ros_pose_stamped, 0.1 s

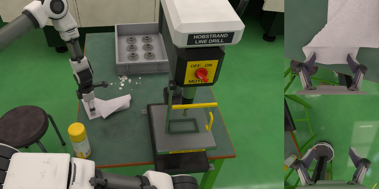R 679 -248 1048, 0 0 -100, 0 -100 0, 96. L 412 444 745, 0 0 -100, 34 -94 0, 89. Camera 592 -428 1732, 6 69 -72, 100 -9 0
right_pose: {position: {x: 0.6791, y: -0.2475, z: 1.0477}, orientation: {x: 1.000, y: -0.001, z: -0.001, w: 0.001}}
right_gripper: {position: 0.0960}
left_pose: {position: {x: 0.4117, y: 0.4445, z: 0.7446}, orientation: {x: 0.985, y: 0.170, z: 0.001, w: 0.002}}
left_gripper: {position: 0.0895}

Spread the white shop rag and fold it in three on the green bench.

right_pose: {position: {x: 0.6793, y: -0.2474, z: 1.0475}, orientation: {x: 1.000, y: 0.000, z: 0.000, w: 0.001}}
left_pose: {position: {x: 0.4119, y: 0.4448, z: 0.7412}, orientation: {x: 0.985, y: 0.170, z: 0.001, w: -0.002}}
left_gripper: {position: 0.0865}
